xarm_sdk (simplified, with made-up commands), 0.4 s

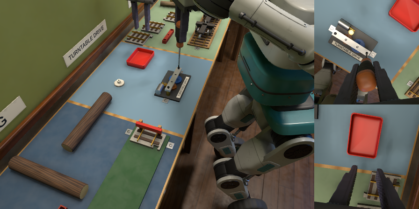R 500 -320 929, 0 0 -100, 92 -40 0, 40. L 352 -125 994, 0 0 -100, 31 -95 0, 29. Base. Camera 450 640 1455, -1 -68 -73, -100 3 -2
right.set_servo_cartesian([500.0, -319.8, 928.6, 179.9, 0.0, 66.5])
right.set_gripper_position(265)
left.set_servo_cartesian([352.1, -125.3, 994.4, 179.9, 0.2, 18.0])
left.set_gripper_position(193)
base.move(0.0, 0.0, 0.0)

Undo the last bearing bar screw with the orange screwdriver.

right.set_servo_cartesian([500.2, -320.1, 928.6, 180.0, -0.1, 66.5])
left.set_servo_cartesian([351.0, -126.4, 991.4, 180.0, 0.0, 53.5])
left.set_gripper_position(0)
base.move(-0.2, 0.0, 0.0)
